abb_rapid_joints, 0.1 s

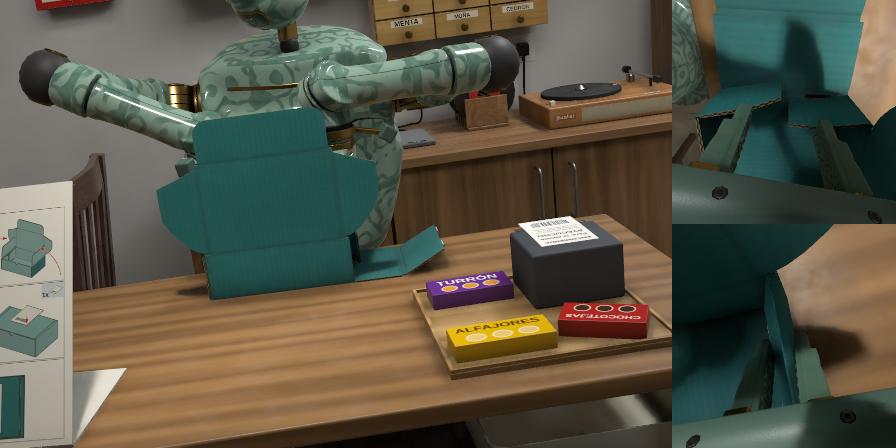R joints 136 35 -125 128 -136 75 79, 525 -150 886, 52 -1 -85, -2 -100 0, 18. L joints 115 22 -93 98 -116 110 119, 510 62 918, 0 0 -100, 98 -19 0, 54. Torso joints 193. Base. Camera 1850 63 1300, -96 -1 -28, 3 99 -13
T_ROB_R: MoveAbsJ [135.6,35.0,-125.2,127.8,-135.5,74.7,79.1], vmax, fine, tool0;
T_ROB_R: g_MoveTo 18.2;
T_ROB_L: MoveAbsJ [115.5,22.2,-92.6,97.7,-116.0,109.8,118.7], vmax, fine, tool0;
T_ROB_L: g_MoveTo 53.6;
Set_torso [193.2];
Set_base [0.0,0.0,0.0];

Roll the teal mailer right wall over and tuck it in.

T_ROB_R: MoveAbsJ [135.8,35.5,-125.6,127.5,-135.4,74.6,78.3], vmax, fine, tool0;
T_ROB_R: g_MoveTo 0.0;
T_ROB_L: MoveAbsJ [114.6,22.1,-93.0,97.6,-116.3,109.2,118.8], vmax, fine, tool0;
T_ROB_L: g_MoveTo 53.8;
Set_torso [192.4];
Set_base [0.2,0.0,0.0];
